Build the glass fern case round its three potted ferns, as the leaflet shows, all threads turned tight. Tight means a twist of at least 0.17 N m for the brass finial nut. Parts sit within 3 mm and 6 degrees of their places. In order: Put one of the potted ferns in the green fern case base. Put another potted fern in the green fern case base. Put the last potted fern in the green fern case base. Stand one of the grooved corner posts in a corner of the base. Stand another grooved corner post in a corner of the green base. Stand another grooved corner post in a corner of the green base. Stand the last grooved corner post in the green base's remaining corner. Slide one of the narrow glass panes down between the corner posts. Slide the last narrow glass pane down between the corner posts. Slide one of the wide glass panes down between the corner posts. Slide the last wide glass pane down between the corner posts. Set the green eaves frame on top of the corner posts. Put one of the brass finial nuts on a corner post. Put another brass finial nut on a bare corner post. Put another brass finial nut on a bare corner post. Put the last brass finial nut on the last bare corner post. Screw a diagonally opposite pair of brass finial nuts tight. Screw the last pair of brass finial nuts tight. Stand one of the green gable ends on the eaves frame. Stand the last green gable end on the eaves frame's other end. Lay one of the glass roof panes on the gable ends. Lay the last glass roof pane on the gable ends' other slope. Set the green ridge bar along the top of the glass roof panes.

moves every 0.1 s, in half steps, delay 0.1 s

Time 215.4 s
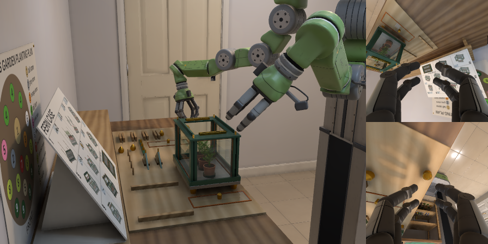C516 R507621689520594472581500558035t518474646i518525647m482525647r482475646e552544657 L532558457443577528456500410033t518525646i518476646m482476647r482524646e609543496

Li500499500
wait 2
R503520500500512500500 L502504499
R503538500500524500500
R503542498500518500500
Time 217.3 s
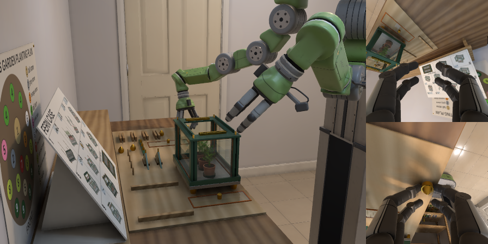C516 R507633689517594471588499548020t518483647i518519647m482516646r482484646e552549659 L532559457443577528456500410034t518525646i518475647m482475647r482525647e609544496

R502496496t500530483i500458473m500462474r500538474
R501480487t500526486i500462478m500474483r500526483
R500462473t500519491i500470485m500482491r500518491
R500454441500498500500t500513495i500478491m500491496r500509496
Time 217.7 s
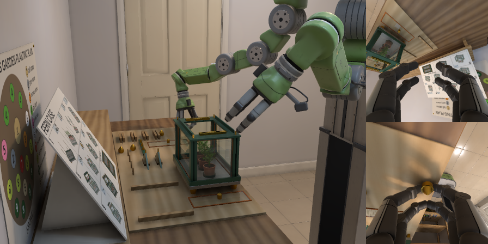C516 R506630687516594470588500548016t518485645i518517645m482505641r482495641e553550656 L532559457443577528456500410034t518525646i518475647m482475647r482525647e609544496

R496452412t500516493i500474488m500486493r500514493
R494454399499496498500t500520491i500470485m500482490r500518490
R495456396499496498500t500523488i500466482m500478486r500522487
R495458396499496498500t500526486i500463478m500475483r500525483
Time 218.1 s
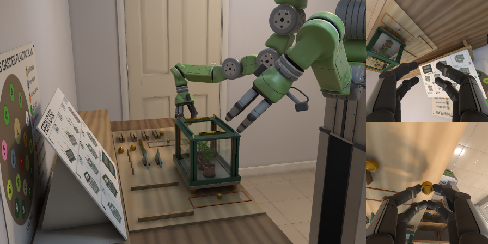C516 R505621669517594471587500550017t518484646i518517645m482505642r482495642e559553642 L532559457443577528456500410034t518525646i518475647m482475647r482525647e609544496

R493456397497496500500t500529484i500460475m500471480r500528481
R492456398497494500500t500528484
R493456397
R493456397499496498500m500472481e507480458
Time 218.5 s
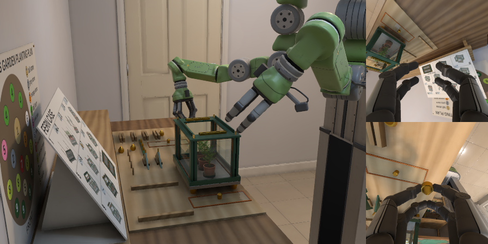C516 R503613649517594472585500553016t518485645i518517645m482505641r482495641e563553634 L532559457443577528456500410034t518525646i518475647m482475647r482525647e609544496

R493456397499494498500e505472462
R493456397497494500500e502470464
R496458397497494500500e500472466
R494456399497494500500
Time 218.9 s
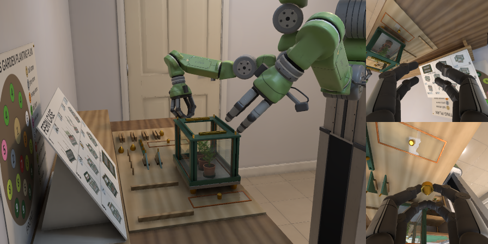C516 R502602624518594473583500556016t518485645i518517645m482505641r482495641e565547623 L532559457443577528456500410034t518525646i518475647m482475647r482525647e609543496

R493456397497496500500
R494456399499496498500
R493456400499494498500
R493456400
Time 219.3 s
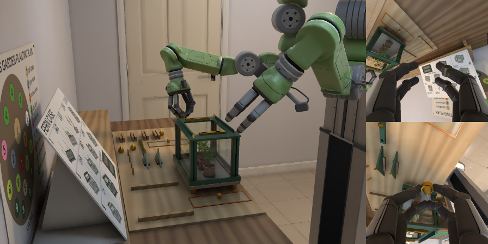C516 R500594605520594473581500559016t518485645i518517645m482505641r482495641e564544617 L532559457443577528456500410034t518525646i518475647m482475647r482525647e609543496

R494456401498496501500
R494460409498496501500
R495464417e481478469
R497468433
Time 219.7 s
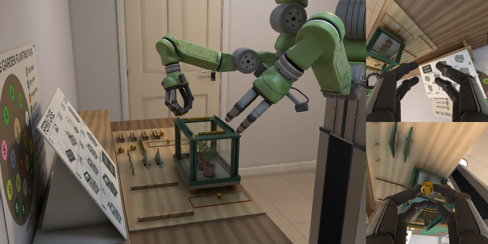C516 R498584581521594474579499562016t518485645i518517645m482505641r482495641e560539608 L532559457443577528456500410034t518525646i518475647m482475647r482525647e609543496

R497474448497498500500
R499488464t501525487i500462478m500475484r500525484
R499498478498500501500t501519491i500470485m500482490r500518490
R501502492t500513495i499478491m500490496r500510496
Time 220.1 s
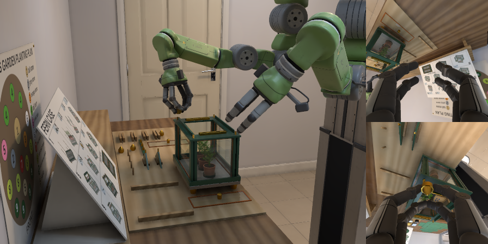C516 R497580571522594474578499563016t518485645i518517645m482505642r482495641e557537605 L532559457443577528456500410034t518525646i518475647m482475647r482525647e609543496

Rt500512496i499481493m500492497r500508497
Rt500512495m500492496
hold
hold
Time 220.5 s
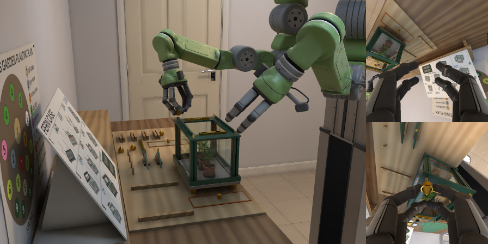C516 R497581569521594473578500562017t519484646i518517646m482506643r482494643e557538604 L532559457443577528456500410034t518525646i518475647m482475647r482525647e609543496

hold
Rt500512495i500482493m500493496r500507496
R503496505
R503494505
R502496503
